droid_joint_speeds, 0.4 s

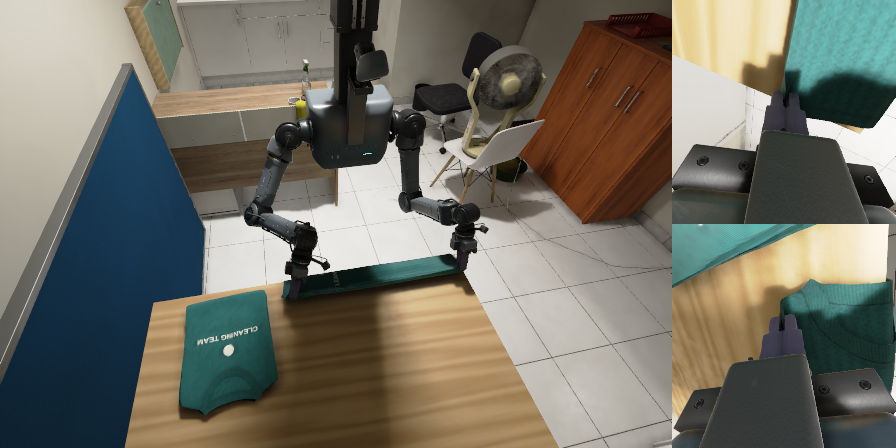R joints 27 31 -34 110 42 -107 83, 555 -305 836, 41 -31 -86, -90 -1 -43, 4. L joints 18 2 8 112 13 -105 -110, 551 327 835, 43 0 -90, -90 -1 -43, 4. Torso joints 291. Base. Camera 1142 -273 1838, -65 13 -75, 18 98 1

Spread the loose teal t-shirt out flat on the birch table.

[0.19, -0.24, 0.09, -0.41, -0.09, 0.05, -0.15, 1.00, 0.26, 0.03, -0.04, -0.39, -0.04, 0.04, 0.05, 0.98, 0.000, 0.000, 0.000, 0.000]
